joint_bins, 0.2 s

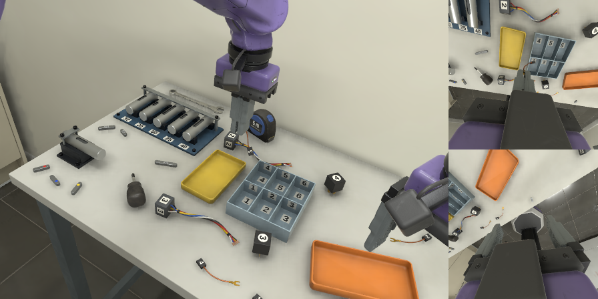R joints 133 5 48 77 117 88 -159, 534 -24 216, 0 0 -100, 0 -100 0, 94. L joints 138 7 -8 76 21 -73 33, 584 342 160, -1 -1 -100, 41 -91 0, 3. Torso joints 748. Base. Camera 221 -66 544, 49 60 -63, 81 -58 8

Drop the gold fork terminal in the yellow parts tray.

128 128 128 128 128 128 128 255 120 137 124 126 123 136 117 16 128 128 128 128
